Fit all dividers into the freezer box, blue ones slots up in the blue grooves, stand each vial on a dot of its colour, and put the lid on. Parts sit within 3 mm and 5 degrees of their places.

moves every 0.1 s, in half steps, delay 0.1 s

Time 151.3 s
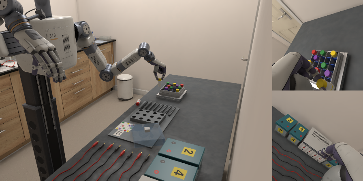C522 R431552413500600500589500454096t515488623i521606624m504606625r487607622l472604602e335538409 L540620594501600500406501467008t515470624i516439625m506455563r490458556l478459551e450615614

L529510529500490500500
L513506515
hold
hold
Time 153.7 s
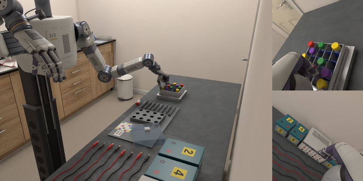C522 R431552413500600500589500454096t515488623i521606624m504606625r487607622l472604602e335538409 L545637599500600500408500462010t515472624i516438626m506455563r490458556l478459551e447617613

L498472499498496501500
L484462494495488497500t500510500i499488500m500501505r500500502l500500503
L463460485490476494500t500520500i499478500m500502507r500502506l500501503
L441470475485468492500t500517500m500502508r500500505l501502506
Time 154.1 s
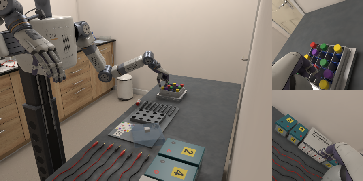C522 R431552413500600500589500454096t515488623i521606624m504606625r487607622l472604602e335538409 L544633599501600499409500459017t515476624i516433626m506456564r490458557l478459552e448617612

L430480472483464492500m500500506r500501503e452526468
L427490468485464490500m500499504r500500502l501501504
L425494471485462490500r500500502e437524468
L427498468487464489500m500500502r500500502e437516484
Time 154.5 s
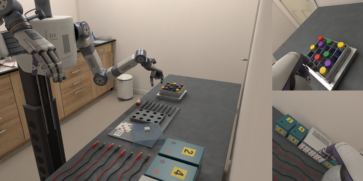C522 R431552413500600500589500454096t515488623i521606624m504606625r487607622l472604602e335538409 L532629593508599490420500440043t515493624i515413626m506457573r490459562l479461558e439622606

L425500469486464487500m500500501r500500502l500500501e438512494
L427502468488464487500r500500502e442508508
L425504469488464487500e446504515
L426506466490464486500r500501501e445502511
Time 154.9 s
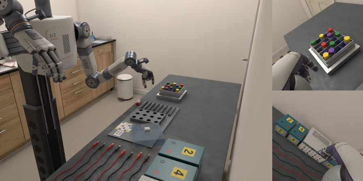C522 R431552413500600500589500454096t515488623i521606624m504606625r487607622l472604602e335538409 L519628587520597484437501422043t515493624i515413626m506457574r490459565l478461559e427624604

L426512466489464484500e433506490
L429520468489464484500e423506469
L431530469491462484500e415504461
L441544473493464483500e417498463
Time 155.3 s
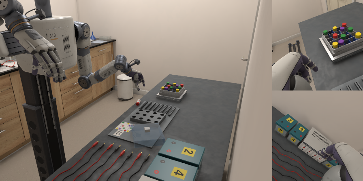C522 R431552413500600500589500454096t515488623i521606624m504606625r487607622l472604602e335538409 L506630581534593484457500410043t515493624i515413626m506457574r490460566l478461559e415625603

L452556476495464483500e428494474
L469558484496470485500e455494494
L483548492497480490500e482496509
L496532499498490494500e498498515
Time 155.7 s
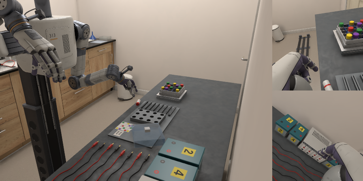C522 R431552413500600500589500454096t515488623i521606624m504606625r487607622l472604602e335538409 L496639576547588490479500402043t515493624i515413626m506457574r490460566l478461559e401624598

L498516501
hold
hold
hold
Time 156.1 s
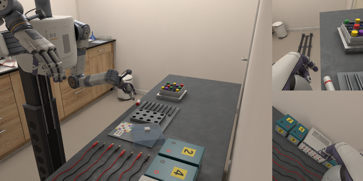C522 R431552413500600500589500454096t515488623i521606624m504606625r487607622l472604602e335538409 L496643576550586492484500401043t515493624i515413626m506457574r490460566l478461559e401624600

L508510498499502502500e512502507
L518520497499504502500e522502519
L526534495500506500500e533500530
L526542495500506500500t500495500i500503500e539498537
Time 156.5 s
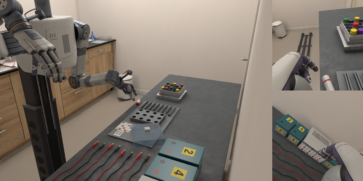C522 R431552413500600500589500454096t515488623i521606624m504606625r487607622l472604602e335538409 L497645576549587491482500402043t515493624i515413626m506457574r490460566l478461559e403624601

L522538496e536498532
L516526498t500495500i500504500e529498521
L508514498t500496500i500504500e515500510
Lt500496500i500504500
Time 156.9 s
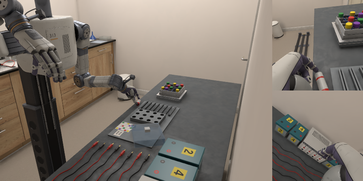C522 R431552413500600500589500454096t515488623i521606624m504606625r487607622l472604602e335538409 L501652575549587490480500402038t515489624i515416626m506457574r490460566l478461559e409624607

Lt500501500i500500499
L500496500t500497500i500505500m500500499
L506484498t500491499i501510499m500500497r500500497l501499498e517498510
L513468496500502500500t500487499i501513499e530498510
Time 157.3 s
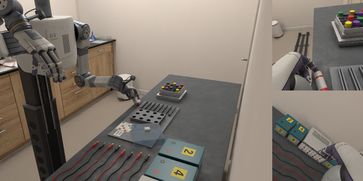C522 R431552413500600500589500454096t515488623i521606624m504606625r487607622l472604602e335538409 L501652575549587490480500402037t515488624i515417625m506457574r490460566l478461559e410624607

L535464492500512500500t501487499i501511499m500500497r500500497l501499497
L556470491500524500500t501485499i501513499m500500497r500500497e539500506
L572482488500534500500m500500497l500500498e543498513
L573490486500540500500m500500497r500500497l500500498e546492525
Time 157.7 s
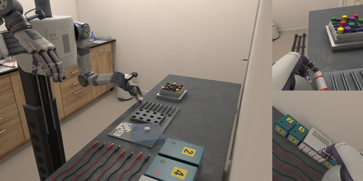C522 R431552413500600500589500454096t515488623i521606624m504606625r487607622l472604602e335538409 L507647574548587486473500404034t515487624i515419625m506457570r490460562l479460556e416624609

L575496487500542500500m500500497l500500498e551486536
L575498487499542498500t501487498m500500497r500499497l500499498e554482539
L573500488499542498500e554480539
L573500486500542500500m500500497r500499498l500499498e556478536
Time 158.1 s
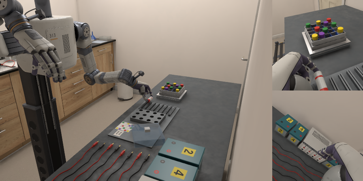C522 R431552413500600500589500454096t515488623i521606624m504606625r487607622l472604602e335538409 L521645571542587474449500414034t515486625i515418625m506456566r490460559l478460554e426622614

L573500486500542500500e559476533
L575500485500542500500e561472533
L575500485498542501500i501514499m500499499r500499499l500499499e562470530
L575500485498542501500e566466527
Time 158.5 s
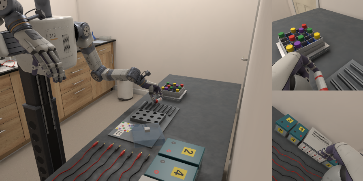C522 R431552413500600500589500454096t515488623i521606624m504606625r487607622l472604602e335538409 L535646568534587464427500431034t515486624i515418625m506456564r490459557l478459552e437617621

L575500485500542500500e567464523
L575500485499542498500r500499499e567460519
L575500485499542498500e570458512
L574500484498542501500e572454507
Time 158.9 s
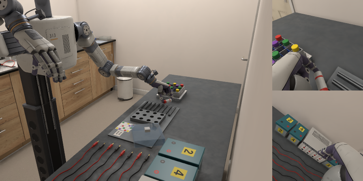C522 R431552413500600500589500454096t515488623i521606624m504606625r487607622l472604602e335538409 L549645565523587456411500454034t515486624i515419626m506456563r490458557l478458551e450611625

L574500484500542500500
L577500485500542500500
L577504485500542500500
L577508485500540500500
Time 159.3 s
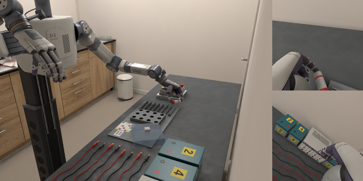C522 R431552413500600500589500454096t515488623i521606624m504606625r487607622l472604602e335538409 L563645562510587451402500480034t515486624i515419626m506455563r490458556l478458551e464602625

L572518484500538500500
L564526484500534500500
L543530490499522498500
L521530494
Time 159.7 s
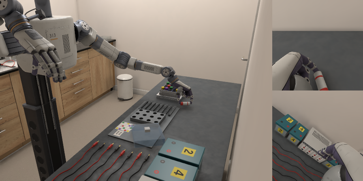C522 R431552413500600500589500454096t515488623i521606624m504606625r487607622l472604602e335538409 L576648559497587450400499505034t515486624i515419626m506455563r490458556l478458551e478594615

L506520498
L500508500
hold
hold
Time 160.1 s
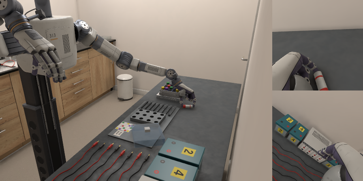C522 R431552413500600500589500454096t515488623i521606624m504606625r487607622l472604602e335538409 L579652558495586450400500509034t515486624i515419626m506455563r490458556l478458551e480594609

hold
Lt500493500i500507500
Lt500501500i500501500
Lt500502500i500498500
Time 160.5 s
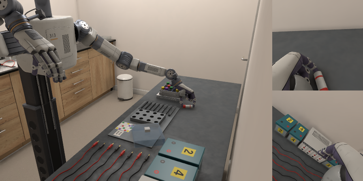C522 R431552413500600500589500454096t515488623i521606624m504606625r487607622l472604602e335538409 L579652558496587450400500509035t515487624i515418626m506455563r490458556l478458551e480594610

Lt500504500i500496500
Lt500506500i500494500m500501503r500501502l500501501
Lm500500506r500503503l501503503
Lt500503500i500499500m500502507r500502506l500501503
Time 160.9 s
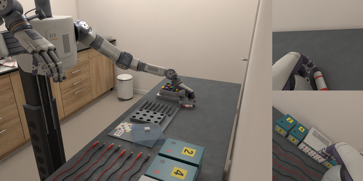C522 R431552413500600500589500454096t515488623i521606624m504606625r487607622l472604602e335538409 L579652558496587450400500509042t515492624i515413626m506456564r490458557l478459552e480594610

Lm500500506r500501504l501501505
L500490500m500500505r500500503l501501504
L500474500m500499504r500500502l501501504
L500462500498492501500r500500502
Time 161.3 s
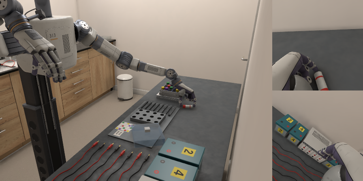C522 R431552413500600500589500454096t515488623i521606624m504606625r487607622l472604602e335538409 L579651558496587450400500509044t515494624i515413626m506457572r490460562l479461557e480594610

L498462501498478501500r500500502l500500502
L494468502496466501500t500489500i500510500r500500503
L494468500494460500500
L493470498494458500500t500489500i500510500
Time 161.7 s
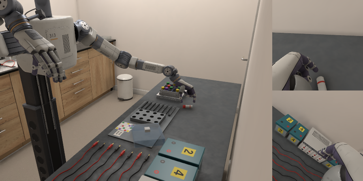C522 R431552413500600500589500454096t515488623i521606624m504606625r487607622l472604602e335538409 L579644559503586449400500494037t515489625i515418626m506456574r490460565l479461559e478594615

L493470498494456500500t500491500i500506500
L491474498494456500500t500493500i500507500
L488474501493456498500t500501500i500504500
L485474500495458497500t500496499i501510498m500500499r500500499l500500499
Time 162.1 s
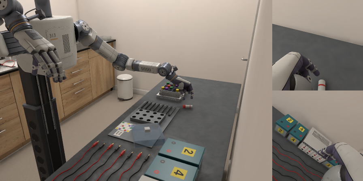C522 R431552413500600500589500454096t515488623i521606624m504606625r487607622l472604602e335538409 L578639558518584448406500466022t515478625i515427626m506456574r490460566l479461560e474598617

L482476501495458497500t500499499i500504499m500501500r499500500l501500500
L479480500495456497500t501493499i501507499m500500499r500500499l500500499
L473486499495456497500t500499500i500499500m500500501r500500501l500500501e477528475
L471492500497458497500t500495499i500504499m500500499r500499499l500500499
